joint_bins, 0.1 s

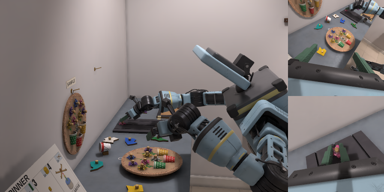R joints 107 42 -74 61 -139 44 48, 801 -435 825, 78 -20 -60, -25 -97 0, 21. L joints 65 82 -3 113 123 -72 151, 465 341 1049, 40 -71 -58, -86 -50 1, 110. Torso joints 306. Base. Camera 352 1472 1506, 16 -95 -26, -99 -16 -1

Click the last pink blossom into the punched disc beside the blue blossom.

128 128 128 128 128 128 128 48 128 128 128 128 128 128 128 255 128 128 128 128
